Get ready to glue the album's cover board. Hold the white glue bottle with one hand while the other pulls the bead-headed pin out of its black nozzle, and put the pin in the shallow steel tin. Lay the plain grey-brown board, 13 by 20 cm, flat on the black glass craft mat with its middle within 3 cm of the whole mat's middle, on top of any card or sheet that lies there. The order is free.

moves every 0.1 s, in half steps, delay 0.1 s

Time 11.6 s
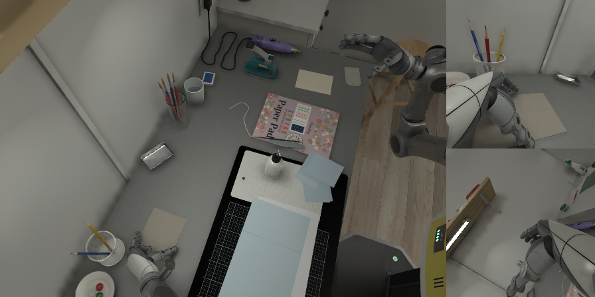C561 R586652398407487465465497594104t509490633i525612635m507613635r489613631e663743385 L446738297523572565595498469074t509510633i516388634m506453581r489457571e531713210

L499508496
L502508498
L502508500500500500500
L502508500
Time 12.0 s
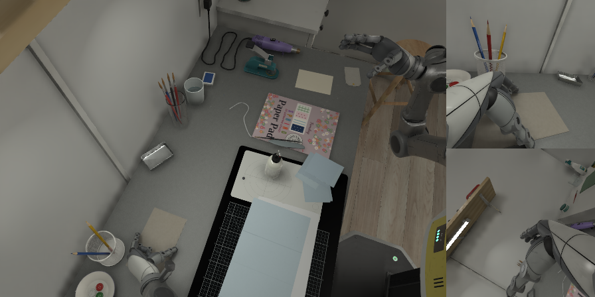C561 R586652398407487465465497594104t509490633i525612635m507613635r489613631e663743385 L446741297522572566595498470074t509510633i516388634m506453581r489457571e531714210

L502506500
L502510498
L502498498
hold
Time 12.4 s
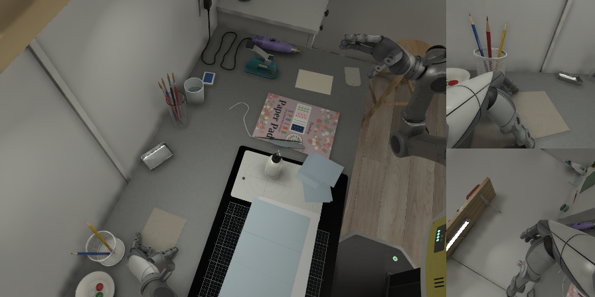C561 R587652398407487465465497594104t509490633i525612635m507613635r489613631e663743385 L446741297523571566595497470074t509510633i516388634m506453581r489457571e531714210

hold
hold
hold
hold
L502500500t500498501i500505501
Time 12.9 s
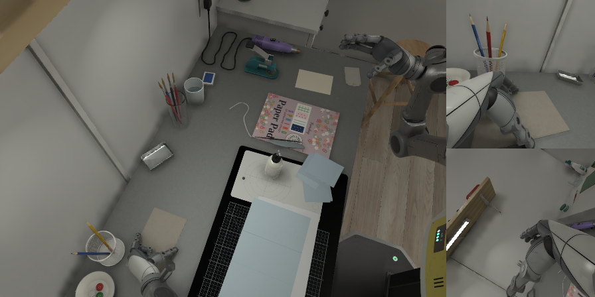C561 R587652398407487465465497594104t509490633i525612635m507613635r489613631e663743385 L446741297522572566595498470074t509510633i516388634m506453581r489457571e531714210

Li500508501
Lt500499500i500508501
L502500500i500506500
Lt500497501
Lt500491502i500506501m500500499r500500499
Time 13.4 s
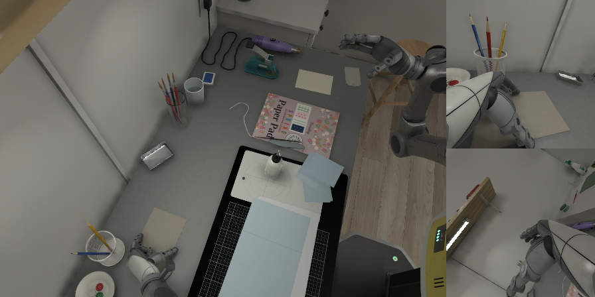C561 R587652398407487465465497594104t509490633i525612635m507613635r489613631e663743385 L446741297523572566595498470070t509511633i517396635m506453581r489457571e531714210

Lt500484504i500512502m500500496r500500497
Lt500480504i500517502
L502500500t500482503m501500496r500500497
L502500500t499486502m501500497r500500497
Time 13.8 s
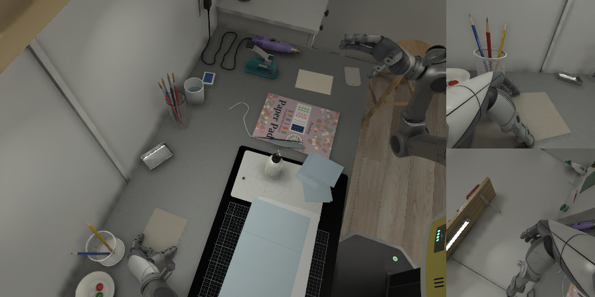C561 R587652398407487465465497594104t509490633i525612635m507613635r489613631e663743385 L446741297523572566595497470061t510504635i517400636m506453577r489457569e531714210

Lt499486502m500500497r500500497
Lt499486502m500500497r500500497
Lt499486502m500500497r500499497
L502498500t499486502m500500497r500499497
L502490500t499486502m500500497r500499497
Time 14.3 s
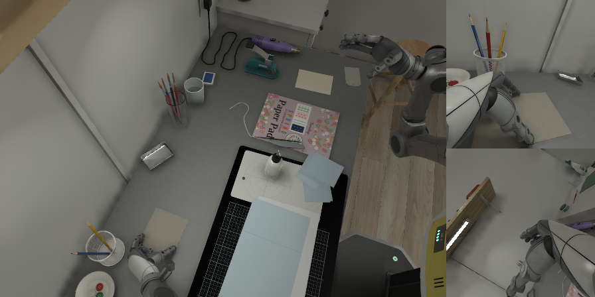C561 R587652398407487465465497594104t509490633i525612635m507613635r489613631e663743385 L446741297523572566595497470061t510504635i516400636m507453572r489456564e531714210

L502482500t499486502m500500497
L502472498t499486502m500499497r500499498
L502470498t499486502
L502478498t499486502r500498499
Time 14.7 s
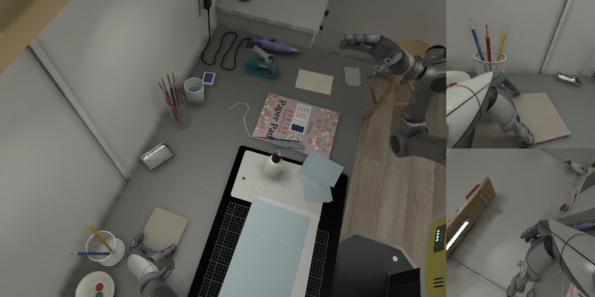C561 R586652398407487465465497594104t509490633i525612635m507613635r489613631e663743385 L446737297522572566595498470062t510504635i516400636m507452569r489455561e530712209

Lt499486502m500499499
Lt499486502
Lt499486502
Lt499486502
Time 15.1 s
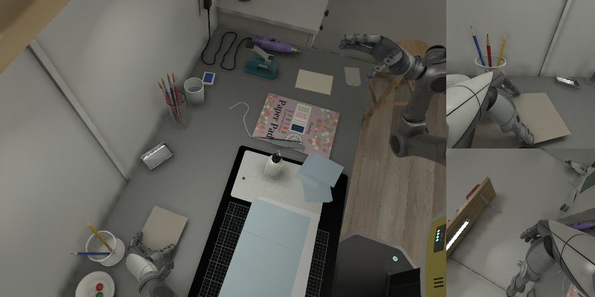C561 R586652398407487465465497594104t509490633i525612635m507613635r489613631e663743385 L446735297522572566595498470062t510504635i516400636m507451567r489453561e530712209

Lt499486502
Lt499486502
L502500498t499486502
Lt499486502
Lt499486502
Lt499486502
Lt499486502
L510486499t499486502
L522466499t499486502
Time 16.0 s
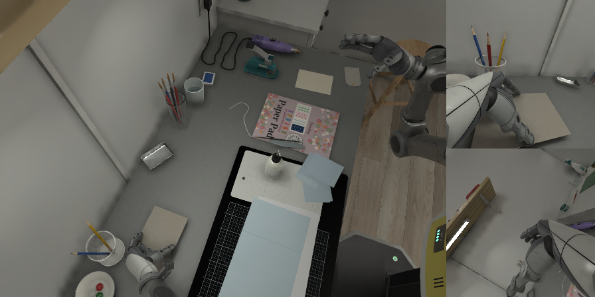C561 R586652398407487465465497594104t509490633i525612635m507613635r489613631e663743385 L446735297522572566595498470062t510504635i516400636m507451567r489453561e530712208

L546460499t499486502
L579474500t499486502
L603490501498502500500t499486502e532532447
L611496502t499486502e537536450
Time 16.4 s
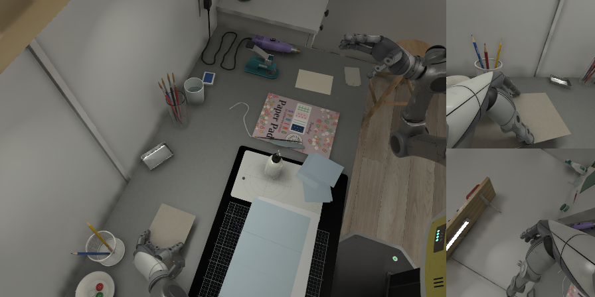C561 R587652398407487465465497594104t509490633i525612635m507613635r489613631e663743385 L458730297521572566596498471062t510504635i516400636m507451567r489453561e535716198

L616496503t499486502e537532452
L615496501t499486502e536526454
L615496501t499486502e535524460
L615496501t499486502e533524467
